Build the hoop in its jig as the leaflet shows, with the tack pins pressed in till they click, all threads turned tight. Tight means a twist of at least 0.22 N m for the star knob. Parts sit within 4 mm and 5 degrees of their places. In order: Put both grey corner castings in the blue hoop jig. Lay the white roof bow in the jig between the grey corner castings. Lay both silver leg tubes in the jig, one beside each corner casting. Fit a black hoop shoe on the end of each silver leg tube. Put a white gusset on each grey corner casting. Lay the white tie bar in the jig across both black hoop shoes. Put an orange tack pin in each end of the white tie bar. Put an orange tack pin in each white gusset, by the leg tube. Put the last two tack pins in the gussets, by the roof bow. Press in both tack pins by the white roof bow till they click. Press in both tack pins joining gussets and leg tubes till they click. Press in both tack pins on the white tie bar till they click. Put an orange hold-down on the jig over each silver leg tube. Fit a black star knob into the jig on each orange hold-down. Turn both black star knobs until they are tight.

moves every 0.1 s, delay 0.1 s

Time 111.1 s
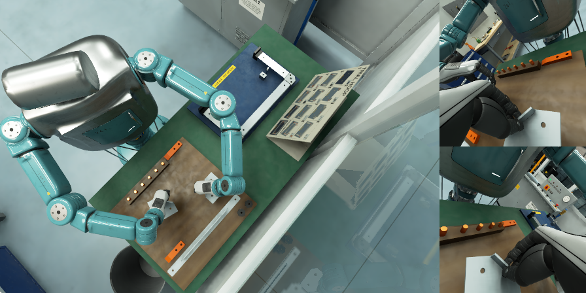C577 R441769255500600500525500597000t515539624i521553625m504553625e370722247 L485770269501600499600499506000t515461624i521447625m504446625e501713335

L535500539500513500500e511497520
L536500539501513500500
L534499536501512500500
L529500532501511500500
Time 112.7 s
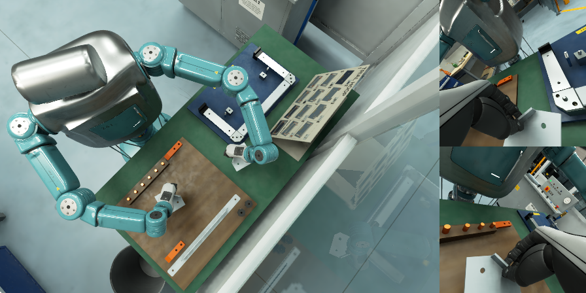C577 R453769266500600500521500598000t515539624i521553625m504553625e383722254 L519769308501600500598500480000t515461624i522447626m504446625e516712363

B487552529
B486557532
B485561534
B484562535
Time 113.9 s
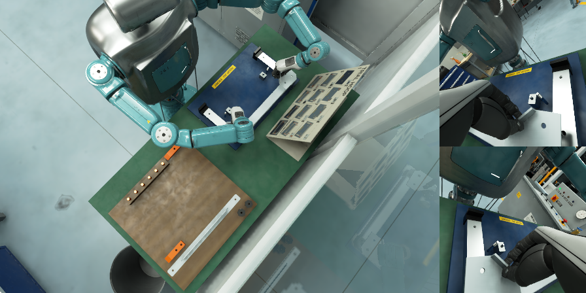C577 R516769341500600500495500600000t515539624i521553625m504553625e450722311 L569769398500600500600500505000t515461624i522447626m504446625e552712449

hold
hold
R500500499
hold
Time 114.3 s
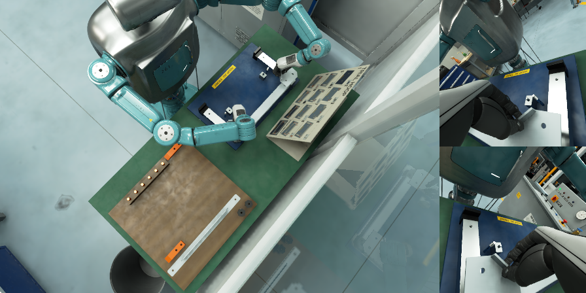C577 R517769341500600500495500600000t515539624i521553625m504553625e452722313 L570769400500600500600500506000t515461624i522447626m504446625e553712452

hold
hold
R500507500498499499500 L500507500500499498500
R501515501496499499500 L501515500500498497500
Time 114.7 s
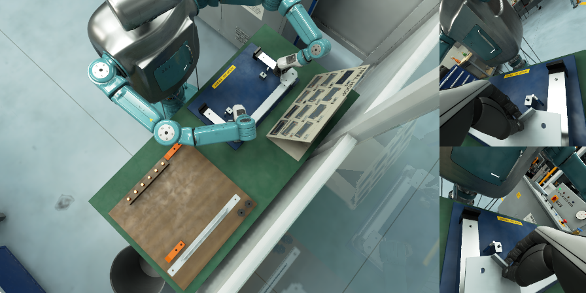C577 R517769342500600500495500600000t515539624i521553625m504553625e453722313 L570770400501600500600499506000t515461624i522447626m504446625e553712452

R501518502497499499500 L502517501500497496500
R501515501498499499500 L502514501500497496500
R500509501 L500508500
hold
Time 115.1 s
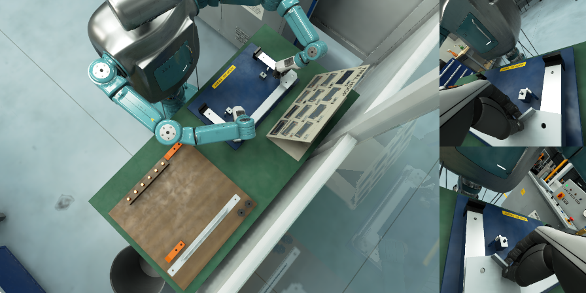C577 R518776342501600496493504600000t515539624i521553625m504553625e453724314 L571776400506600500599494510000t515461624i522447626m504446625e552714454

L500500500
hold
L500500500
R500501500498501500500 L500503499
R500503500497501500500t501513495i499495498 L500506499501500500500
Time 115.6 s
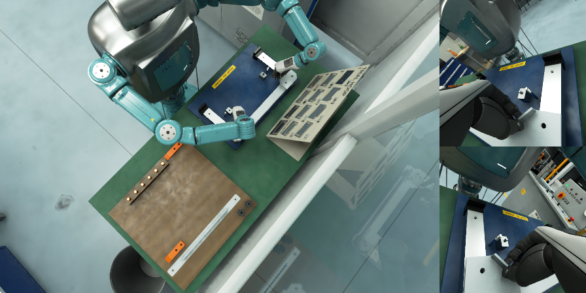C577 R518777342501600495493505600000t515539624i521553625m504553625e453725314 L571777400506600500599494510000t515461624i522447626m504446625e552714454

R500507500497501500500 L500509499
R500511500 L500511500
R500511500 L500509500
R500508500 L500506500
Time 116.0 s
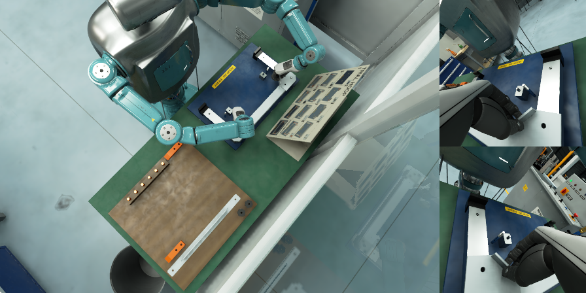C577 R518780342501600492494508600000t515539624i521554625m504554625e453726314 L571781400506600501599494510000t515461624i522447626m504446625e552716452

hold
Rt501512496i500493498m501495497
L500501500
hold
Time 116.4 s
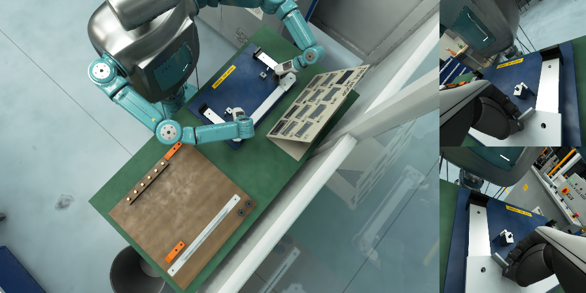C577 R518782342501600492494508600000t515539624i521554625m504554625e453727315 L571782400506600501599494510000t515461624i522447626m504446625e552717452

hold
R500498500
R500494500
R500489500
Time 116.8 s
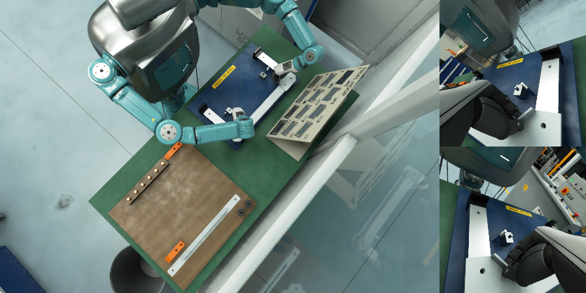C577 R518781342501600492494508600000t515539624i521553625m505554625e453727315 L571782400506600501599494510000t515461624i522447626m504446625e552717452

R500487500
R501489500
R501492500
R500496500
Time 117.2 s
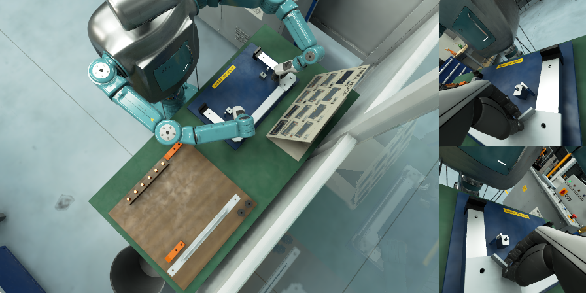C577 R518776342501600492494508600000t515538624i521553625m505553625e453724314 L571782400506600501599494510000t516461624i522447626m504446625e552717452

hold
hold
hold
R501501501499500501500
R501503501497499502500
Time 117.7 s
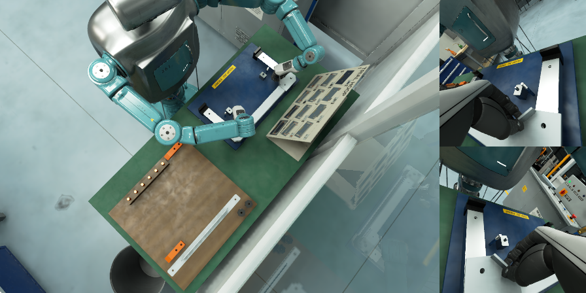C577 R518776342501600492494508600000t515538624i521553625m505553625e453724314 L571782400506600501599494510000t516461624i522447626m504446625e552717452

R501508501498499502500
R500513500499500501500
R499513500
R500509500
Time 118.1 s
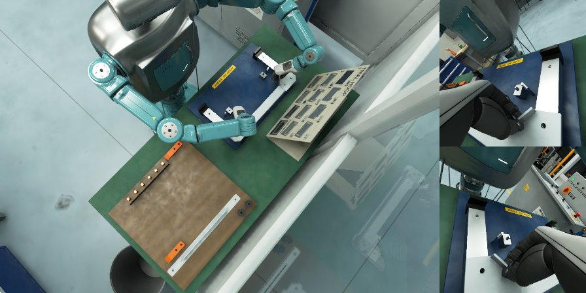C577 R518779342499599490493510599000t515539624i521553625m505553625e454725316 L571782400506600501599494510000t516461624i522447626m504446625e552717452

R500505500
hold
hold
Rt500507498i500497499m500498499 Lt501493498i499504498m500502499
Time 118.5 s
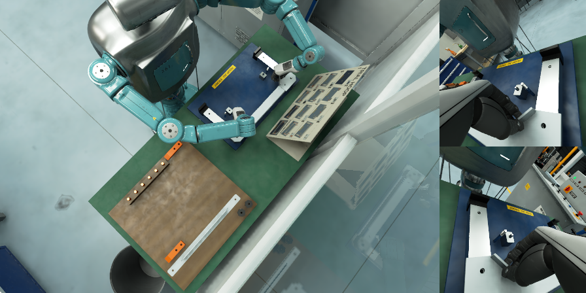C577 R518782342499599489494510599000t515538624i521553625m505554625e454726316 L571782400506600501599494510000t515462624i521447625m504446625e552717452

Rt501500500i500499500m500499500 Lt499500500i500501500m500501500
Rt500499500i500501500m500501500 L500501500t500501500i500499500m500499500
Rt500499500i500502500m500502500 Lt500501500i500498500m500498500
Rt500498500i500503500m500503500 L500501500t500502500i500498500m500497500
Rt500498500i500503500m500503500 Lt500502500i500497500m500497500
Rt500494500i500507500m500506500 Lt500506500i500492500m500494500
Rt500496500m500506500 Lt500505500
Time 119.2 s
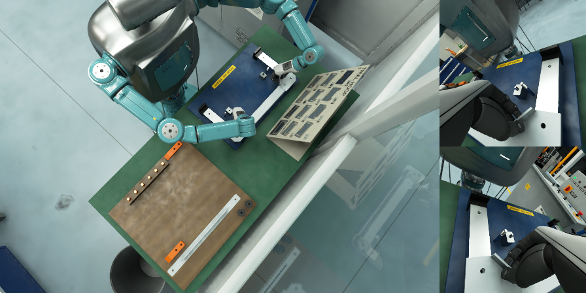C577 R518782342499599489494511599006t515535625i521556625m505556625e454727316 L571782400506600501599494510006t515464625i522444626m504443625e552717452

Rt500497500
hold
hold
hold
R500497499t500498500i500501500m500501500 L500497500
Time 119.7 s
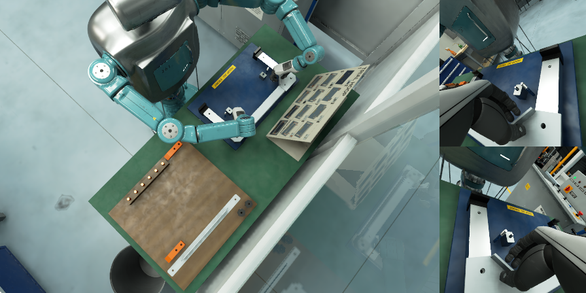C577 R518782342499599489494511599016t515531625i521562625m504562625e454727316 L571782400506600501599494510017t515469625i522437626m504438625e552717452

R499490497500502500500e498492494 L500491500
R495482491500505500500t500499500 L500484500
R490476483501509500500 L500477500499499502500
R487479476501514500500 L500478500499500504500
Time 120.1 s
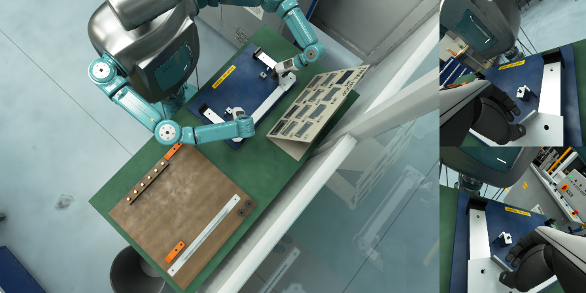C577 R516776339499599489499511599018t515530625i521563625m504563625e452724313 L571777400506600501599494510017t515469625i522437626m504438625e552715453

R484488471501517500500 L501486500499500505500
R483496468501518500500 L501495500
R482499467501519500500 L500499500500500502500
R482499467501519500500e466500479
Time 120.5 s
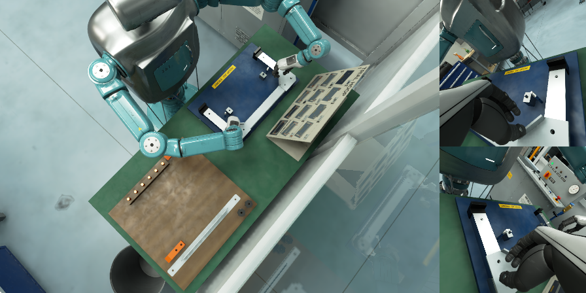C577 R510772327497600491523509597018t515530625i521563625m504563625e441723302 L571772400500600499599500510017t515469625i522437626m504438625e552714452

R482500467501519500500e467498481
R482501467501518500500e467499484
R482501468501518499500e467499486
R482500468501519499500
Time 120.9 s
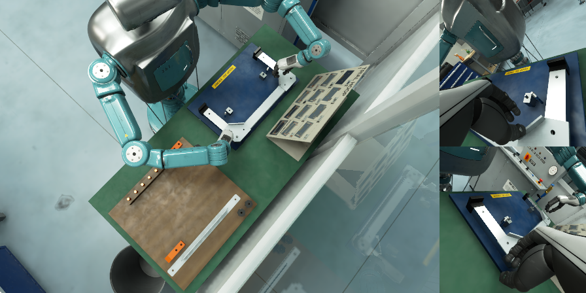C577 R502772313495600494549508587018t515530625i521563625m504563625e426723294 L571772400500600500599501510017t515469625i522437626m504438625e552714452

R482500467500519500500 L500500500
R482500467500519500500
R482500468501518499500
R482500467501518499500
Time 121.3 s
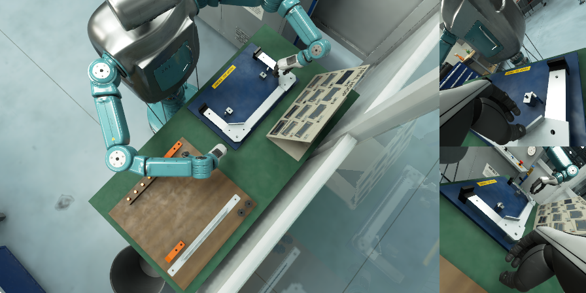C577 R494772299494600496572507569018t515530625i521563625m504563625e413722289 L571772400500600500599501510017t515469625i522437626m504438625e552714452

R482500467500519499500
R482500468500519499500
R482500468500519500500
R482500468500518500500e478493498
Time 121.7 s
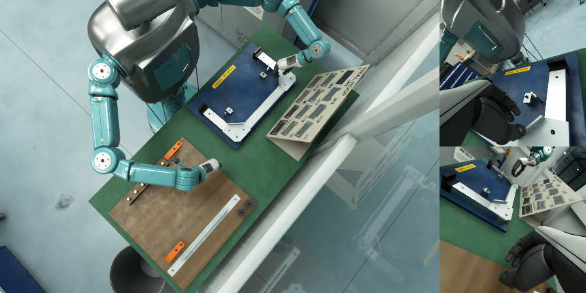C577 R486772285495600498588505547018t515530625i521563625m504563625e401722288 L571772400500600500599500510017t515469625i522437626m504438625e552714452

R482500467500518499500 Le500496500
R481500467500519499500
R481500467500519499500
R482501468500519499500
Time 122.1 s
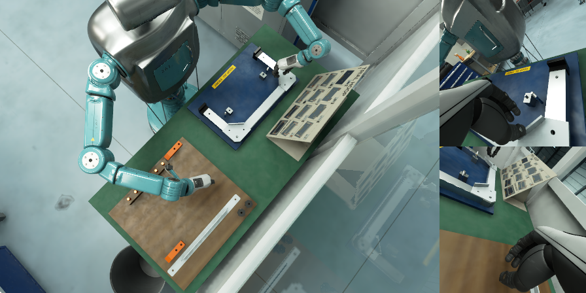C577 R478772269496600500598504517018t515530625i521563625m504563625e390720287 L570772400500600500599500510017t515469625i522437626m504438625e553713452

R482500468499519499500
R482500467499519499500
R482500467500518499500
R482500468500518500500
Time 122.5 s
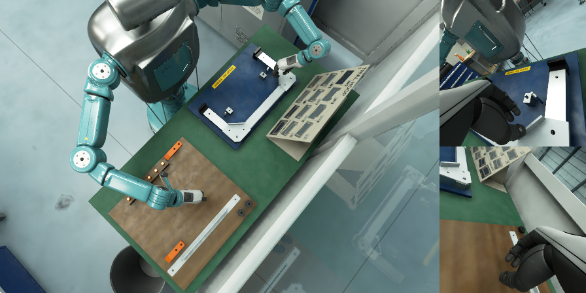C577 R471772257497600501600503493018t515530625i521563625m504563625e385719288 L571772400500600500599500510017t515469625i522437626m504438625e553713452

R482500468499519500500
R482500468499519499500
R482500468499519499500
R481500467499519500500
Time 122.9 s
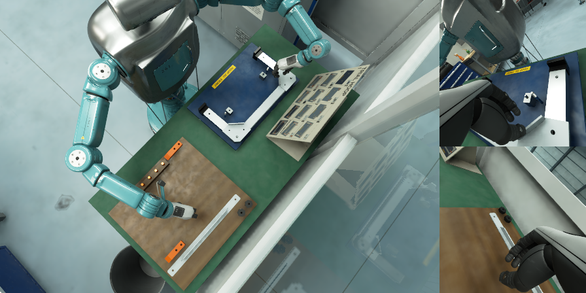C577 R463772243499600501594502466018t515530625i521563625m504563625e381718288 L571772400500600500599500510017t515469625i522437626m504438625e553713452

R481500468499519500500e497494500
R482500468499518499500
R482499468499518499500
R483500469499518500500
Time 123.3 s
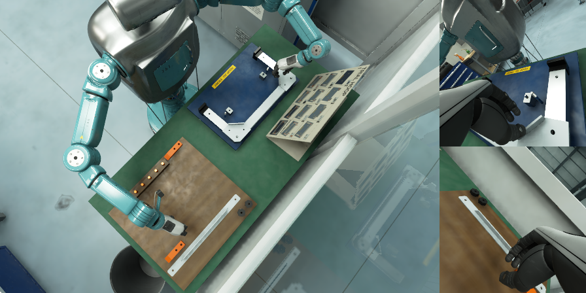C577 R455772229500600501581501441018t515530625i521563625m504563625e381717288 L571772400500600500599500510017t515469625i522437626m504438625e553713452

R484500470499518500500
R487500475499515500500
R491500483499510500500
R495500491499505500500
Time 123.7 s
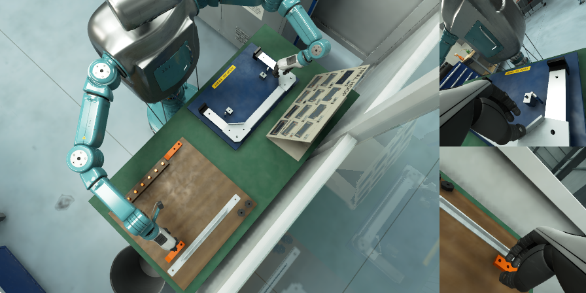C577 R449772218500600500565500424018t515530625i521563625m504563625e383717288 L571772400500600500599500510017t515469625i522437626m504438625e553713452

hold
hold
hold
B501500505
B505500519
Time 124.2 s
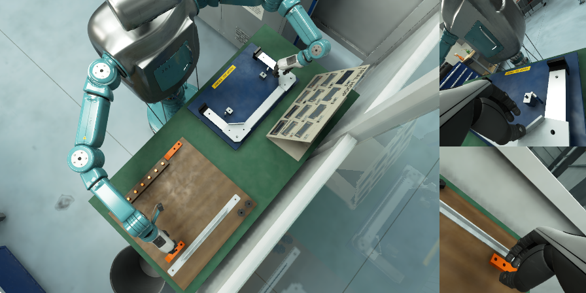C577 R448772216500600499563500422018t515530625i521563625m504563625e384717288 L571772400500600500599500510017t515469625i522437626m504438625e553713452

B509500536
B512501545
B511501542
B507500529
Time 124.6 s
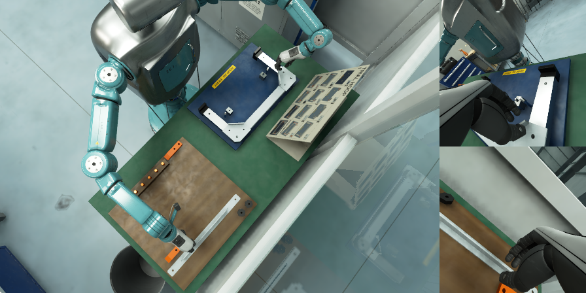C577 R470772217500600499570500429018t515530625i521563625m504563625e399717282 L574772412500600500598500520017t515469625i522437626m504438625e552713462

hold
hold
hold
hold
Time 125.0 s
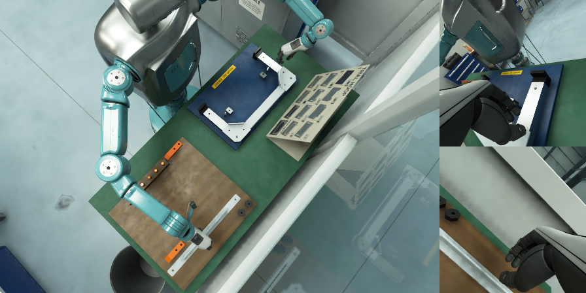C577 R482772219500600499573500432018t515530625i521563625m504563625e408717280 L576772418500600499597500525017t515469625i522437626m504438625e550713467

hold
hold
R502506500
R504512501
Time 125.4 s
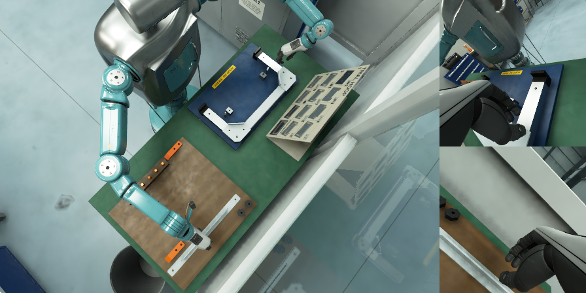C577 R481772219500600499573500432018t515530625i521563625m504563625e407717280 L576772418500600500597500525017t515469625i522437626m504438625e550713467

R503515501501499500500
R501513500
R500507500500500500500
hold
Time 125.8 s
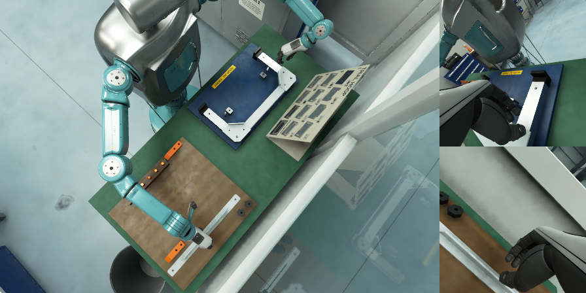C577 R482777219500600500574500433018t515530625i521563625m504563625e409719281 L576772418500600500597500525017t515469625i522437626m504438625e550713467

hold
hold
R500504500
R499508500
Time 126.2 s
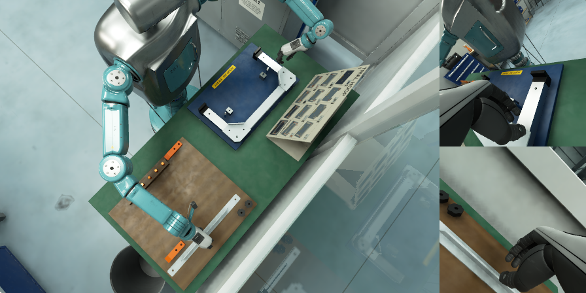C577 R482778219500600500574500432018t515530625i521563625m504563625e409720281 L576772418500600500597500525017t515469625i522437626m504438625e550713467

R499515500
R500520500
R501522500
R501521500
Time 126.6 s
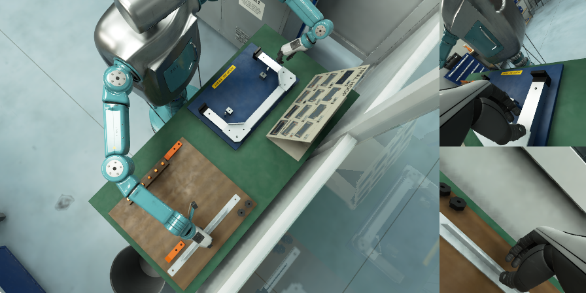C577 R482785219500600500574500432018t515530625i521563625m504563625e410722281 L576772418500600500597500525017t515469625i522437626m504438625e550713467

R500516500
R500510501
R500504500
hold
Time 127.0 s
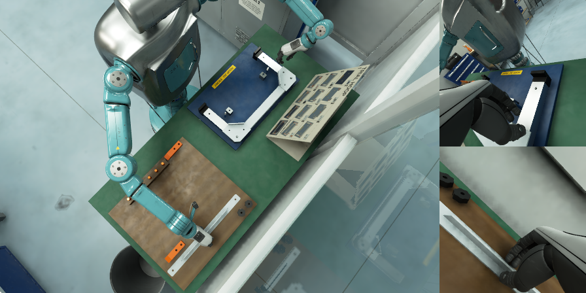C577 R482790219500600500574500432018t515530625i521563625m504563625e412725282 L576772418500600500597500525017t515469625i522437626m504438625e550713467

hold
Rt500504500i500497500m500498500
Rt500506500i500495500m500496500
Ri500494500
Rt500505500i500494500m500496500
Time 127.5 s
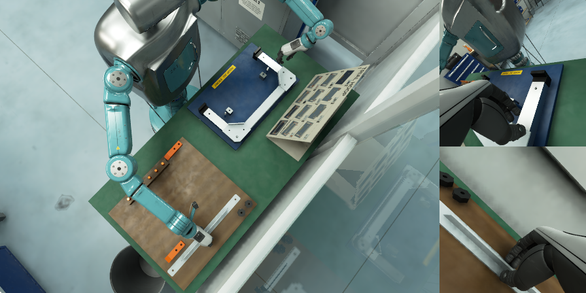C577 R482791219500600500574500432013t515533625i521561626m504562625e412725282 L576772418500600500597500525017t515469625i522437626m504438625e550713467

Rt500505500i500494500m500496500
Rt500505500i500494500m500496501
Rt500505499i500495499m500496500
Rt500500499i500499499m500495500
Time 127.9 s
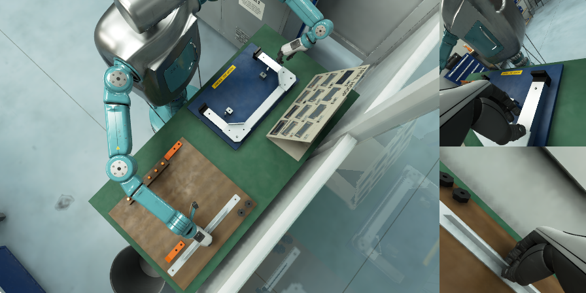C577 R482791219500600500574500432003t515538625i522555626m505557625e412725282 L576772418500600500597500525017t515469625i522437626m504438625e550713467

Rt500503499i499496499m500499499
Rt501514496i499490497m500497498
Rt502524491i498484494m500495497
Rt503530487i498480491m500492496
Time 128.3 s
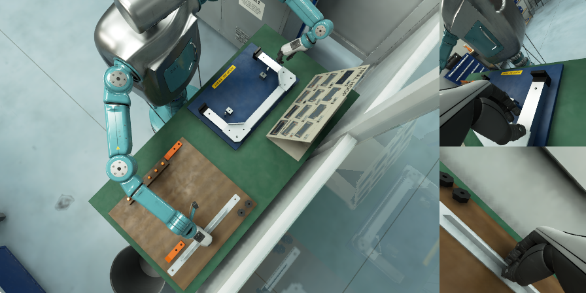C577 R482791219500600500574500432000t515539625i522553626m504554625e412725282 L576772418500600500597500525017t515469625i522437626m504438625e550713467

Rt503528487
Ri499480490
hold
hold
R500493501t503523490i500483493m501493497
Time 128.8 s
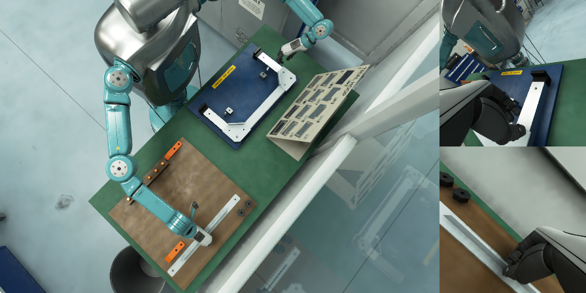C577 R482791219500600500574500432000t514541624i520553626m504554625e412725282 L576772418500600500597500525017t515469625i522437626m504438625e550713467

R500484503t503520492i500485494m501495497
R503470511t502517493i499487495m500495498
R505461521t502516494i497488495
R507462534t502514495i499489496
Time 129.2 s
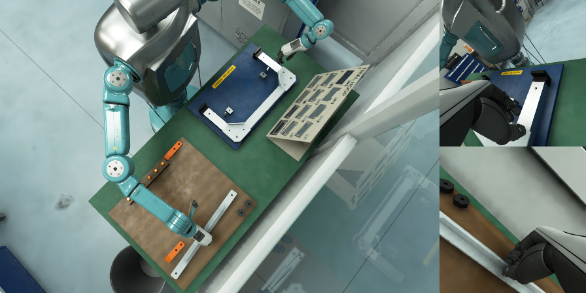C577 R483784221500600500574500432000t514540624i521553626m505556625e409722281 L576772418500600500597500525017t515469625i522437626m504438625e550713467

R510469544m500495498e480484499
R512481551t502513495i500489496
R512492555t502513496m501496498
R512498556i499490496
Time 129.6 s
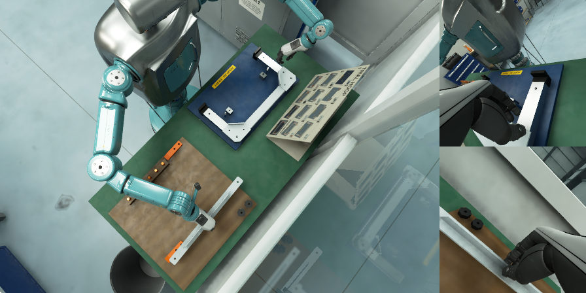C577 R487771238500600499574499432000t515540625i521553626m504555626e401716281 L576772418500600500597501525017t515469625i522437626m504438625e550713467

R513499556t502513496
R513499556i499491497
R513500557
R513500556e515502499
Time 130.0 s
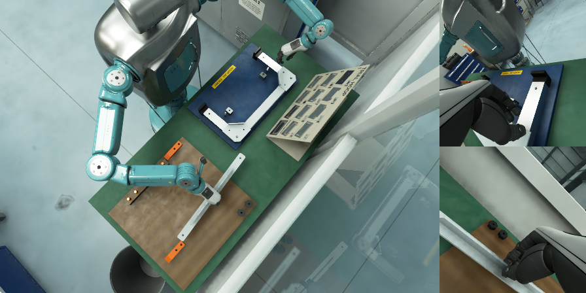C577 R492771262500600499574500432000t515540625i522553626m504555626e400717281 L576772418500600500597500525017t515469625i522437626m504438625e550713467

R513499556t502512496
R513499556
R513500556
R513500555
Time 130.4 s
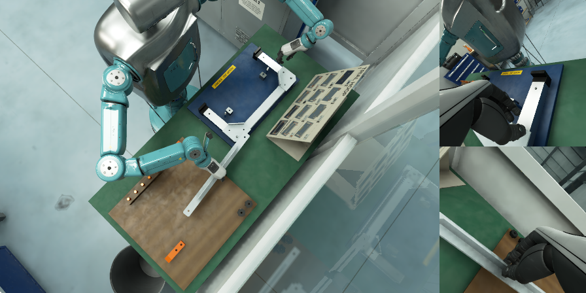C577 R497771287500600499574500432000t515539625i522553626m505555626e409719281 L576772418500600500597500525017t515469625i522437626m504438625e550713467

R512500556e538508505
R512500556e542507508
R513499556e546508512
R513499556e548510516
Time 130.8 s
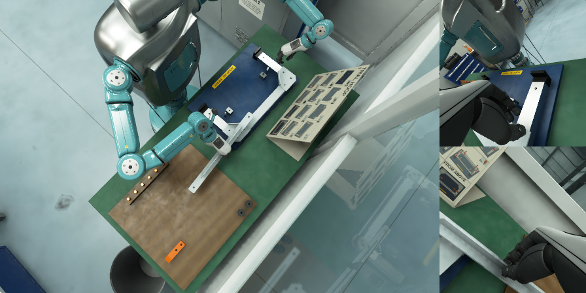C577 R502771310500600500574500432000t515539625i522553626m505555626e425723283 L576772418500600500597500525017t515469625i522437626m504438625e550713467

R512500556e549511521
R512500556e549510526
R513499556e548507531
R513499556e548495533
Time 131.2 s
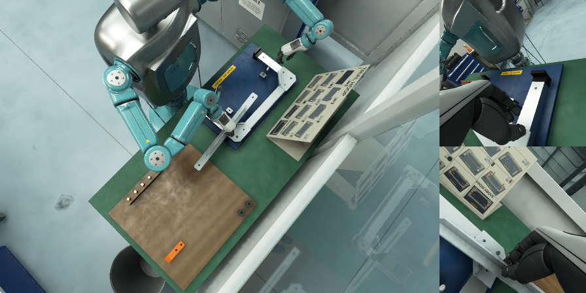C577 R507771334500600500574500432000t515539625i522553626m505555626e446728292 L576772418500600500597500525017t515469625i522437626m504438625e550713467

R512499556500499500500e548482535
R512500556e545482539
R513499555e539493544
R512499556e533501548
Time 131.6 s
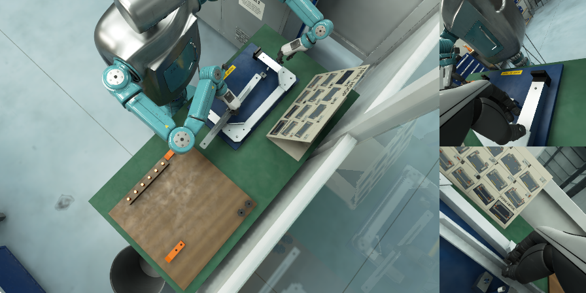C577 R513771358500600499574500433000t515539625i522553626m505555626e466723308 L576772418500600500597500525017t515469625i522437626m504438625e550713467

R512500555e527504550
R511502553e521504549
R510503547e516503545
R508507535e510504533
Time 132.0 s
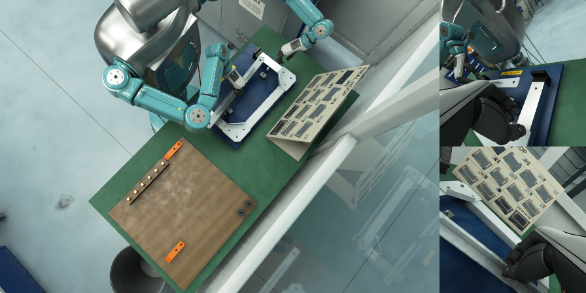C577 R518771382500600499574500433000t515539625i522553626m505555626e478724329 L576772418500600500597500525017t515469625i522437626m504438625e550713467

R505510521
R502506509
hold
R500499500
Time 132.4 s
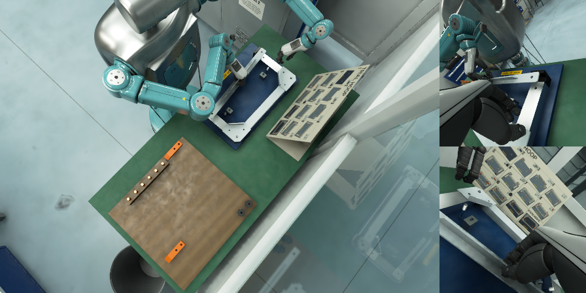C577 R520775392500600500574500433000t515539625i522553626m505555626e481726340 L576772418500600500597500525017t515469625i522437626m504438625e550713467

R500500500
hold
hold
R500499500500504500500
R500500500501507500500
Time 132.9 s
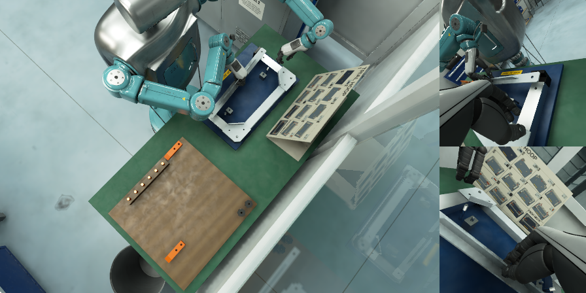C577 R520775392500600500574500433000t515539625i522553626m505555626e481726339 L576772418500600500597500525017t515469625i522437626m504438625e550713467

R500504500501506500500
R500508500500504500500
R499511500
R499513501
